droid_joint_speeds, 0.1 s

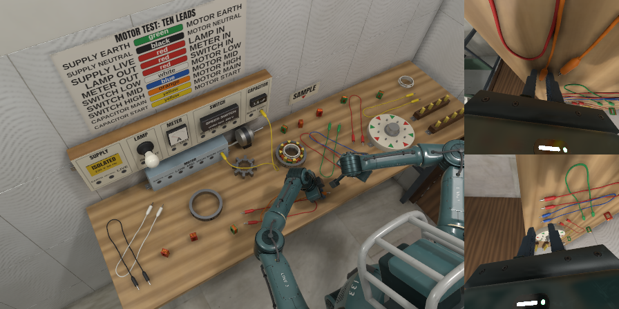R joints 111 46 -113 113 75 -104 134, 455 -305 146, 17 -56 -81, 95 31 -1, 26. L joints 80 -10 -97 47 117 -60 -63, 484 -194 18, -18 -54 -82, 94 -33 1, 20. Torso joints 366. Base. Camera 63 435 1288, 49 -27 -83, -50 -87 -1

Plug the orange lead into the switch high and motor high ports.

[0.00, 0.00, 0.00, 0.00, 0.00, 0.00, 0.00, 0.76, -0.03, -0.07, 0.00, -0.10, -0.01, 0.00, -0.02, 0.82, 0.000, 0.000, 0.000, 0.00]
